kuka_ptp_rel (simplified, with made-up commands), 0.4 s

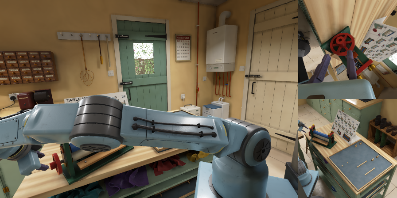R joints -46 69 -50 49 -20 85 114, 714 214 994, 25 -62 -75, 81 -29 51, 44. Torso joints 552. Base. Camera 144 460 1291, 41 -89 -21, -91 -41 -6

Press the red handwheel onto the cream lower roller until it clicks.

PTP_REL {A1 -0.40, A2 -0.74, A3 -0.54, A4 -2.51, A5 -1.57, A6 4.24, A7 -1.95}
GRIP(44.6)
